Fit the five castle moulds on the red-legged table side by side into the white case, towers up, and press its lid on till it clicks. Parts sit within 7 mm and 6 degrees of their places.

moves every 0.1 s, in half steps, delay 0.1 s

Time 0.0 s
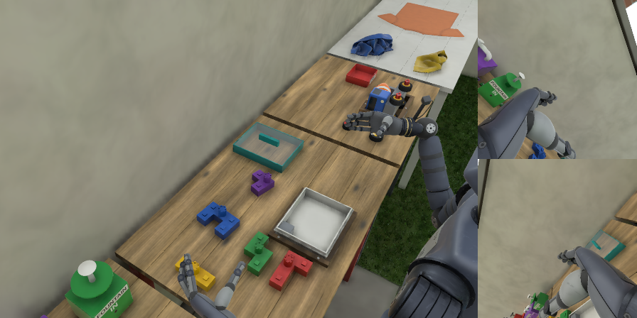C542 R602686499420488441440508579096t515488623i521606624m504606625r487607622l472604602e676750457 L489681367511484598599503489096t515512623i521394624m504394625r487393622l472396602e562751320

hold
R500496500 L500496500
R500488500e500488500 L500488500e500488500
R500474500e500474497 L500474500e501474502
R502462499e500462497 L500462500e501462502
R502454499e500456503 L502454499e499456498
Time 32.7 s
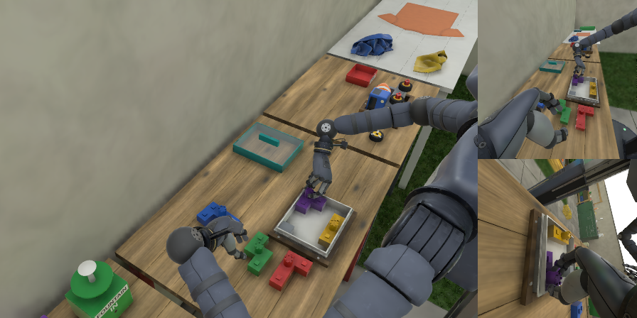C542 R565748484452586484532500405024t514527624i524567625m505567625r490543556l478542551e649675505 L504696389554584502504500400034t515478624i524429625m506429625r490459565l478461560e524675303

Rt500495500i500504500m500505500r500499502l500499501
Ri500502500m501502500r500498504l500499504
Rm501501500r500499503l500499503
Rr500499506l501499505
Rl501499504
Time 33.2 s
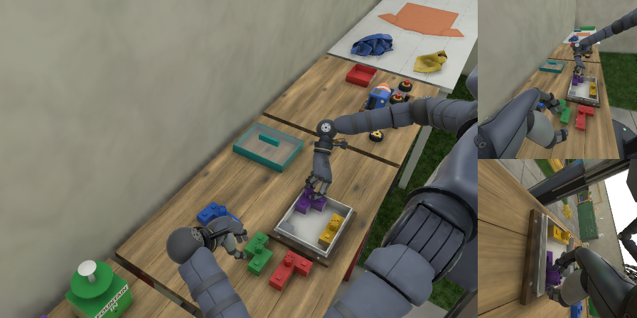C542 R565748484452586484532500405033t514523624i524571625m506571625r490541560l478540555e649675505 L504696389554584502504500400034t515478624i524429625m506429625r490459565l479461560e524675303

R500498500r500499505l501499504
Rr500500502
R500498500t501500500r500500502
R500496500
R500486500
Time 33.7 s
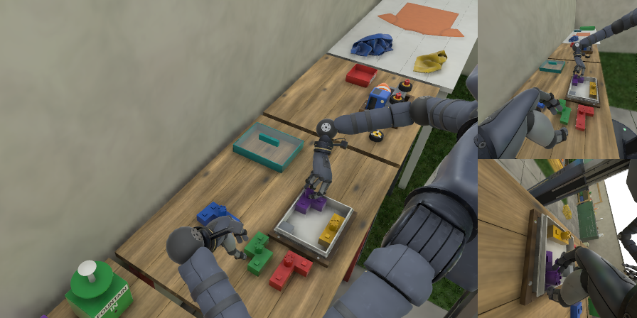C542 R565747484452586484532500405033t515522624i524571625m506571625r490540566l479539559e649675505 L504696389554584502504500400034t515478624i524429625m506429625r490459565l479461560e524675303

R500468500
R489448496500506500500t500495500i500506500m500505500
R470432491500514500500
R449436484498524501500i500504500
R434454478498532501500e481488505
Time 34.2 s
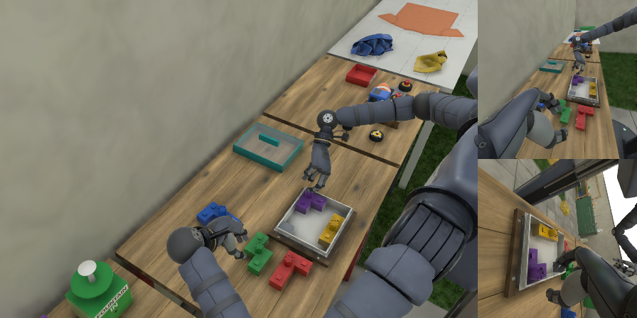C542 R561735483450586487525500403042t515518624i524576625m506575625r490540566l479539559e650671507 L505696389553584502503500400034t515478624i524429625m506429625r490459565l479461560e524675303

R426474474500534503500m500501500e470494501
R423490474500534503500
R423496474500536503500
R425498475500536503500
R426500474500536503500
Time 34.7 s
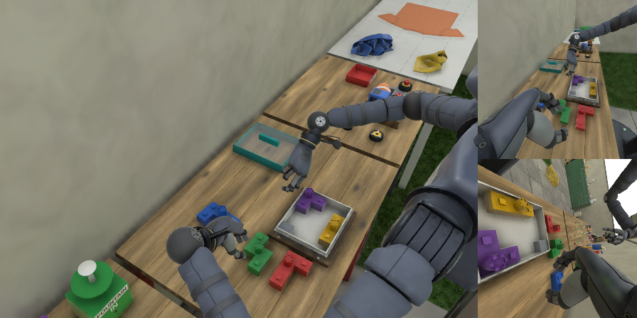C542 R542730477448585502496500400044t515518624i524576625m506576625r490540566l479539559e642671506 L504696389553584502504500400034t515478624i524429625m506429625r490459565l479461560e524675303

R425502475501536502500
R423502474502536503500e442492487
R423500474502536503500
R425500475501536502500
R425500475501534502500
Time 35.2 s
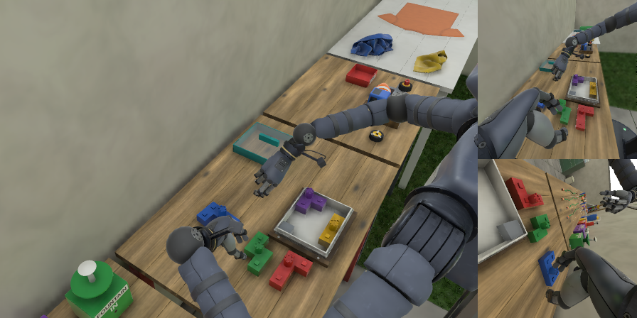C542 R519730470451584522460500409044t515517624i524576625m506577625r490540566l479539559e627671503 L504696389553584502503500400034t515478624i524429625m506429625r490459565l479461560e524675303

R423502474502534503500
R422502475502536503500
R423508477501536502500
R426520477501536502500
R437530481503532500500
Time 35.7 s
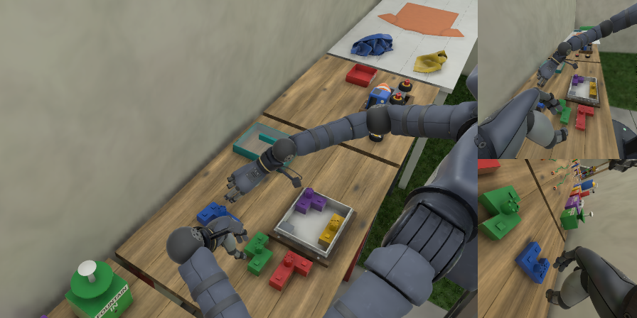C542 R501730465458583536435500424044t515517624i524576625m506577625r490540566l479539559e609674491 L504696389553584502503500400034t515478624i524429625m506429625r490459565l479461560e524675303

R453538486503522500500
R474534493501514502500
R492526499
R500514503
R501506502
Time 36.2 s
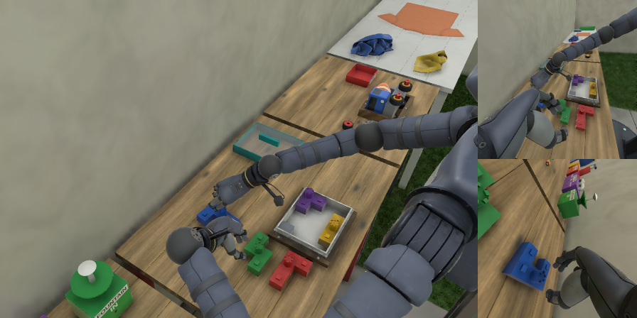C542 R490738461465583544422500437044t515517624i524576625m506577625r490540566l479539559e599679476 L504696389554584502503500400034t515478624i524429625m506429625r490459565l479461560e524675303

hold
hold
R500510500
R503520500503500500500t500503500i500497500m500497500
R503528500t500505499m500497499r500500499
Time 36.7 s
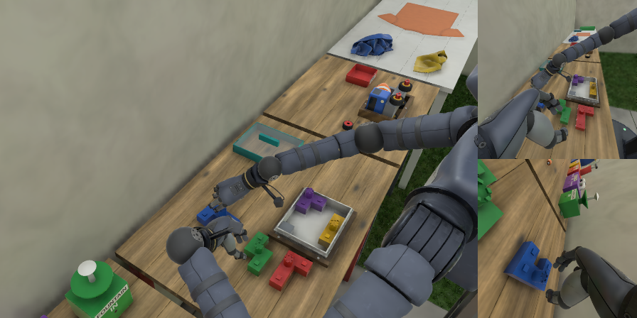C542 R490740462465583544422500437044t515517624i524576625m506577625r490540566l479539559e599680476 L504696389554584502504500400034t515478624i524429625m506429625r490459565l478461560e524675303

R501532502t500502500m500497500r500499500
R500530500t500505500i500498500m500497500r500500499
R502526499t500501500i500497500r500500501
R502520499t500504500i500495500m500495500
R500512500t500503500i500495500m500495500
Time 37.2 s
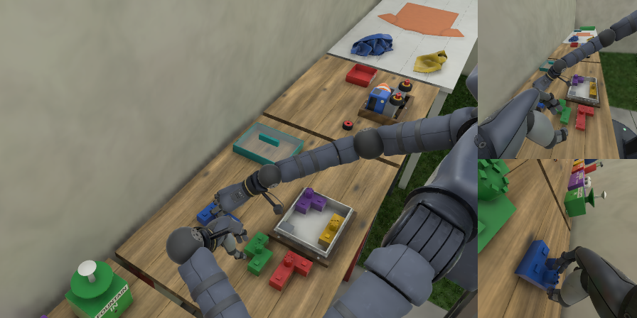C542 R490748462465582545422501437034t515523624i524572625m506572625r490540566l479539559e599682472 L504696389554584502504500400034t515478624i524429625m506429625r490459565l478461560e524675303

R500506500t500503500i500495500m500495500
R500502500t500503500i500495500m500495500e494490505
Rt500503500i500495500m500495500e493486508
Rt500501500i500495500m500495500
Rt500504499i500498499m500498499r500500499
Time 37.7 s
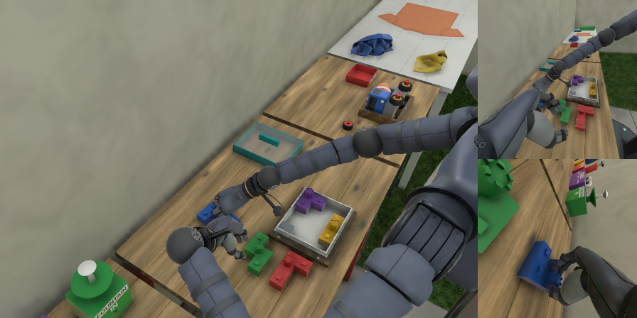C542 R490749462465582545422501437024t515526624i524564626m506564626r490540567l479539559e598681472 L504696389554584502504500400034t515478624i524429625m506429625r490459565l479461560e524675303

Rt501515496i499494498m500495497r500500497l500500498
Rt502524492i498491496m499491495
R500500500t502525491i498489496m499489495r500500497l501500497
Ri498488496m499488495r500500497
Rt502523492i498487496r500500497l501501498
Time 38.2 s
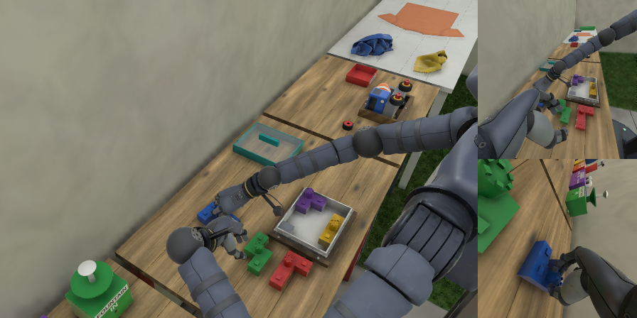C542 R490750462465582545422501437020t515528623i523564625m506564625r490540563l479539557e598681472 L504696389554584502504500400034t515478624i524429625m506429625r490459565l479461560e524675303

R500496500r500500497l501501498
R503478500r500500497l500500498
R508456501l500500498
R533438500499498498500r500501497l500500498
R564432498499496498500
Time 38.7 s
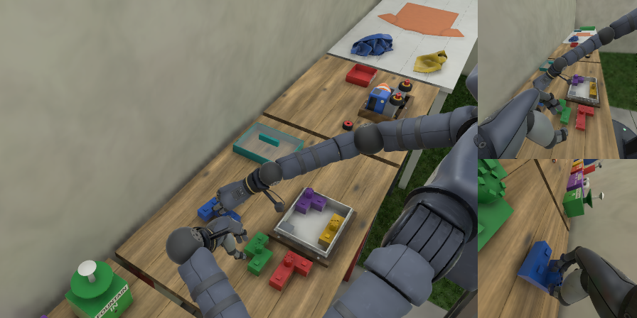C542 R491743461465582545422501437020t515528624i523564625m505564625r490540559l479540553e599680475 L504696389554584502504500400034t515478624i524429625m506429625r490459565l479461560e524675303

R588444499500494500500e572494576
R600462498499494498500r500501499l500501499e579496568
R606480496499494498500e584502556
R607492494499494498500
R610498495499494498500t501523492r499501499l500501499
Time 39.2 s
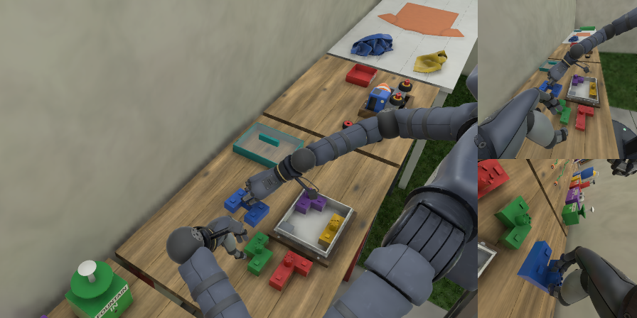C542 R516732461462582542426501433020t515528624i523564625m505564625r490541557l478541552e618679493 L504696389554584502504500400034t515478624i524429625m506429625r490459565l479461560e524675303

R610500497498494497500
R610500497498494497500
R612502496499494498500
R609506496499494498500
R602508496499494498500
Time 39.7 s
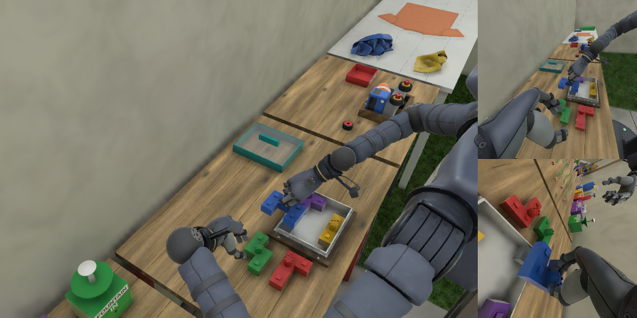C542 R546732460461583539430500429020t515528624i523564625m505564625r490542556l478542551e644680502 L504696389554584502504500400034t515478624i524429625m506429625r490459565l479461560e524675303

R583514496499496498500
R562520497499496498500
R534520498
R513514500
R503508500
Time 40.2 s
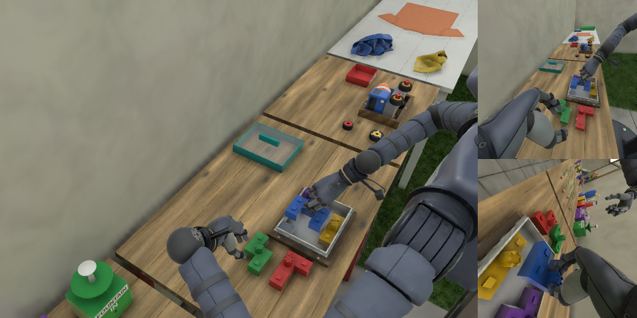C542 R563736459460584537432500426020t515528624i523564625m505564625r490542556l478542551e662678503 L505696389554584502504500400034t515478624i524429625m506429625r490459565l479461560e524675303

hold
R502500499
hold
hold
R499504498
R500508500498500501500
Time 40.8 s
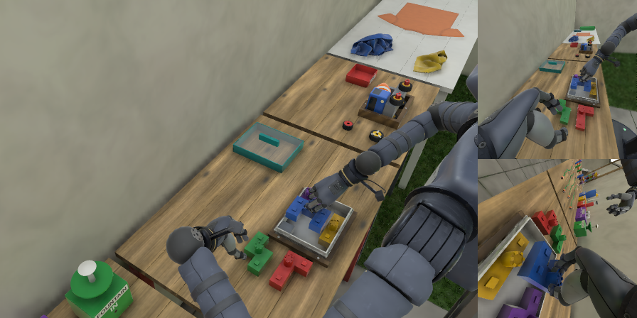C542 R563736459460584537432500426020t515528624i523564625m505564625r490542556l478542551e662678503 L504696389553584502504500400034t515478624i524429625m506429625r490459565l478461560e524675303

R502512499
R501514502
R498514501
R498514501
R500518500
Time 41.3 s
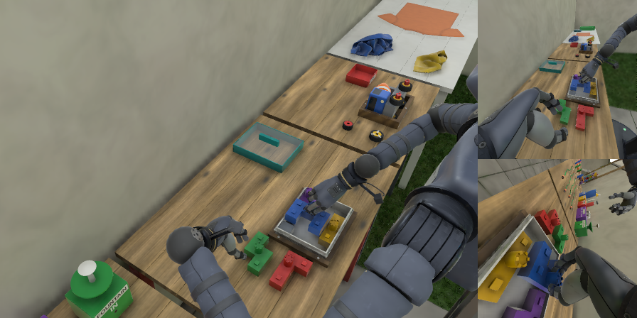C542 R563740459460584536432499426020t515528624i523564625m505564625r490542556l478542551e663679502 L504696389553584502504500400034t515478624i524429625m506429625r490459565l479461560e524675303

R500522500
R500524500
R500524500
R502520499
R500516500
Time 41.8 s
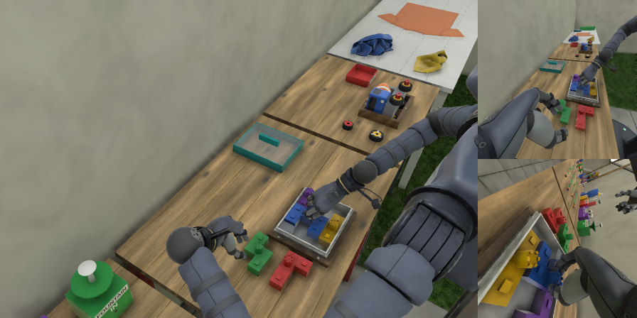C542 R563746459460584536432500426020t515528624i523564625m505564625r490542556l478542551e663682500 L504696389553584502504500400034t515478624i524429625m506429625r490459565l479461560e524675303

R500512500
R500506500
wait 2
Rt501518495i499490497m500491497r500501500
Rt500506499i500497499m500497499
Rt500499500i500501500m500501500r500499500
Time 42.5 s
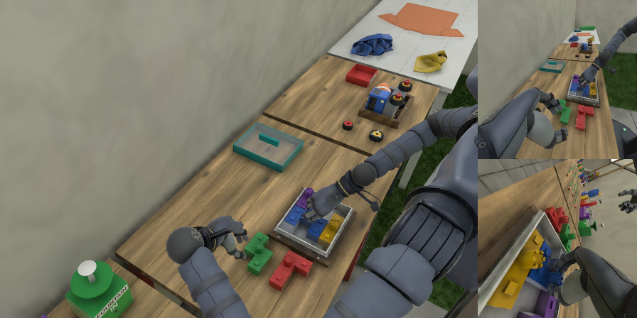C542 R563748459460584536432500426020t515528624i523564625m505564625r490542556l478542551e663683499 L504696389554584502504500400034t515478624i524429625m506429625r490459565l478461560e524675303

Rt500498500i500502500m500502500r500499500
Rt500497500i500503500m500503500
Rt500497500i500504500m500504500
Rt500497500i500505500m500504500r500500503l500499504
Rr500499504l500499503
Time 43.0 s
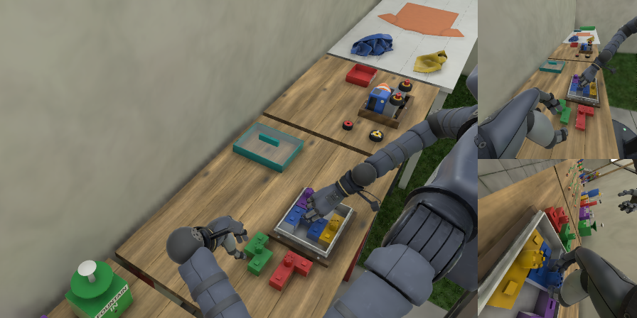C542 R563748459460584536432500426028t514524624i524567625m505567625r490542556l478542551e663683499 L504696389554584502504500400034t515478624i524429625m506429625r490459565l479461560e524675303

Rm501502500r500499507l501498506
Rl500499503
R500498500r500500504l500500503
R500496500r500500502l500500502
R500492500r500500502
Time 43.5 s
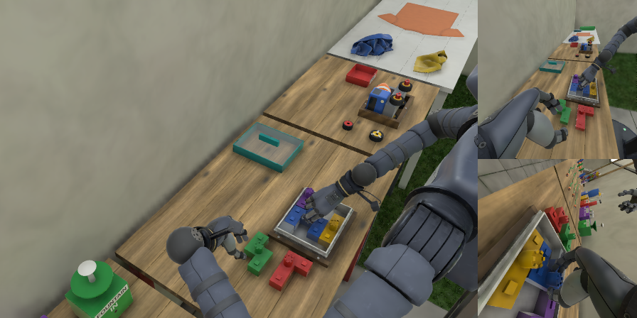C542 R563748459460584536432500426033t514522624i524571625m506571625r490541564l478540557e663683499 L504696389554584502504500400034t515478624i524429625m506429625r490459565l478461560e524675303

R500474500
R498454494500502500500t501495500i500505500m500505500l501500501e494480515
R487440470500508500500
R471436441499518498500
R459450418499526498500i500502500m500502500
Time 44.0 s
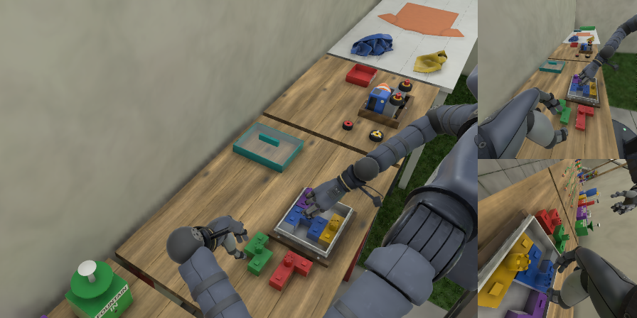C542 R562741458460584537431500427038t515520624i524573625m506573625r490541566l479539559e661681501 L504696389553584502503500400034t515478624i524429625m506429625r490459565l479461560e524675303

R451470406502530499500
R451486399502532499500
R451496399500532500500e403570396
R452506400500530500500
R456516405500528500500
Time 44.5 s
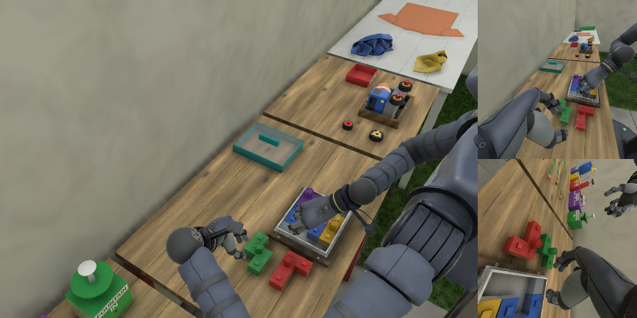C542 R550732432473585546413500450044t515518624i524576625m506577625r490541566l479540559e638701480 L504696389553584502503500400034t515478624i524429625m506429625r490459565l479461560e524675303

R463524424500524500500
R474530447500516500500
R488526471500508500500
R497518490
hold
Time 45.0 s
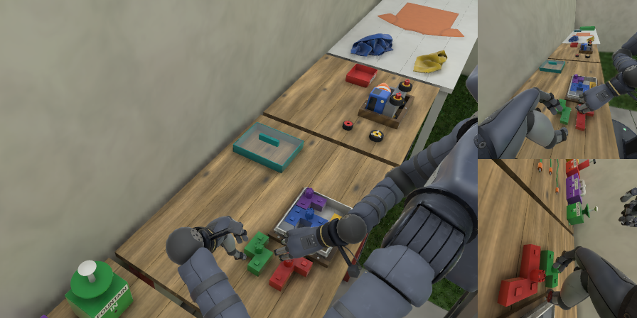C542 R541738414483585550406501467044t515518624i524576625m506577625r490541566l479540559e625708457 L504696388553584502503500400034t515478624i524429625m506429625r490459565l479461560e524675303

R500502500
L500500500
hold
R501502502
R500508503
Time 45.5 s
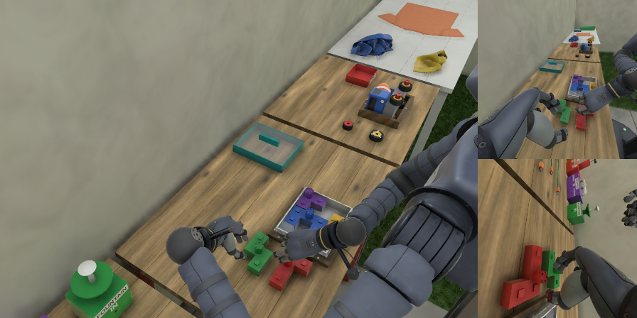C542 R541739414483585550406501467044t515518624i524576625m506577625r490541566l479540559e625708457 L504696389554584502504500400034t515478624i524429625m506429625r490459565l479461560e524675303

R498518501t500503500i500497500m500497500
R498526501498502501500t500506500
R500532500t500502500e506500501
R502530499t500506499i500497499m500497499
R501526502t500501500i500497500m500497500
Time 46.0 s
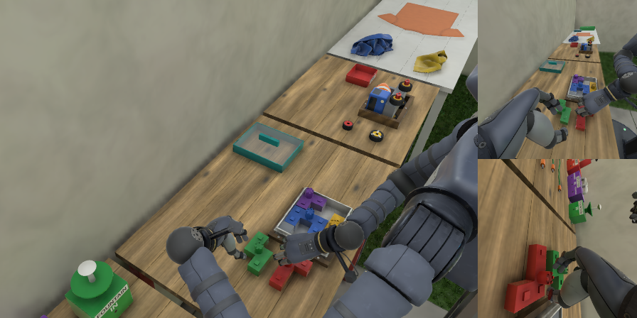C542 R541745414483585550405500468037t515522624i524574625m506574625r490541566l479540559e627709457 L504696389554584502503500400034t515478624i524429625m506429625r490459565l479461560e524675303

R501518502t500502500i500496500m500495500
R500510500t499502501
R500506500i500496500m500495500
Rt500503500i500496500m500495500
Rt500504500i500496500m500495500
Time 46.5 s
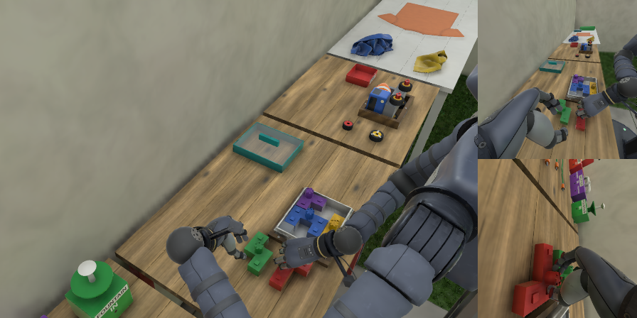C542 R541749414483585550405500468029t515524624i524569625m506569625r490541566l479540559e627709457 L504696389554584502504500400034t515478624i524429625m506429625r490459565l478461560e524675303

R500500500t500504500i500496500m500495500
Rt500499500i500496500m500501500
Rt500504499i500499500m500498499
Rt501515496i499496498m500493497r500500498l500500499
Rt502524493i499492497m499489496r500500497l500500497
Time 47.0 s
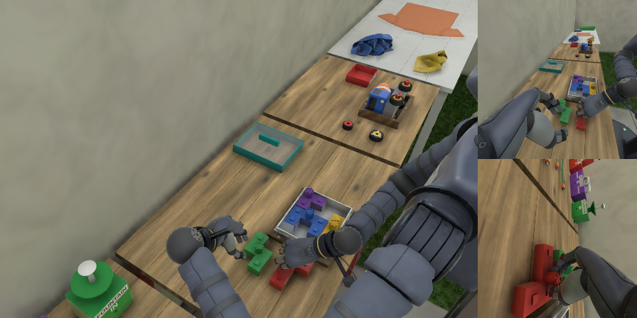C542 R541749414483585550405500468024t515525625i524564625m506565625r490541566l479540559e627709457 L504696389554584502504500400034t515478624i524429625m506429625r490459565l479461560e524675303

Rt502519495i499493498m499491497
Ri499492498r500500497l501501498
R500496500i499491498m500490496r500500497l501501498
R500478500l501501498
R501458502500496500500t501519494r500500497l500500498
